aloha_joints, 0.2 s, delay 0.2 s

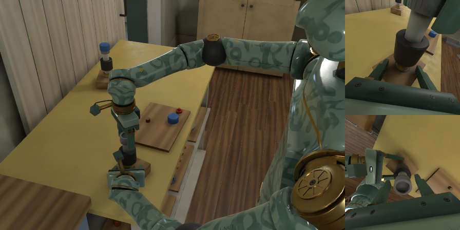R joints 90 11 -100 57 -116 94 -29, 578 -89 171, 1 0 -100, 74 -67 1, 64. L joints 46 5 -55 51 -98 38 -77, 573 -75 54, 34 -81 -48, -92 -39 0, 72. Torso joints 385. Base. Camera 183 651 894, 25 -76 -60, -95 -32 2
[0.806, 0.079, -0.959, 0.883, -1.710, 0.661, -1.336, 0.65, 1.576, 0.195, -1.742, 1.003, -2.033, 1.632, -0.514, 0.58, 0.385, 0.000, 0.000, 0.000]

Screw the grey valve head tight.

[0.815, 0.094, -0.980, 0.910, -1.742, 0.660, -1.278, 0.65, 1.602, 0.204, -1.735, 1.021, -2.027, 1.651, -0.497, 0.58, 0.385, 0.000, 0.000, 0.000]
